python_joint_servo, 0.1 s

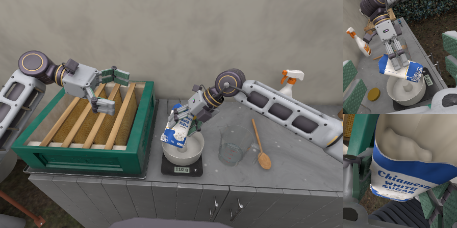R joints 63 39 -65 104 -90 71 50, 545 -5 1002, 0 58 -81, 11 -81 -58, 72. L joints 28 46 -12 106 122 -82 117, 515 173 1160, -6 -96 -28, -99 10 -11, 112. Torso joints 374. Camera 110 6 1465, 73 4 -68, 6 -100 0
right.servo_j([1.098, 0.688, -1.141, 1.810, -1.568, 1.233, 0.872])
right.gripper.move(0.072)
left.servo_j([0.496, 0.811, -0.202, 1.858, 2.129, -1.436, 2.046])
left.gripper.move(0.112)
torso.move(0.374)

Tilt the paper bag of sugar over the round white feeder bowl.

right.servo_j([1.098, 0.688, -1.140, 1.811, -1.567, 1.233, 0.873])
right.gripper.move(0.063)
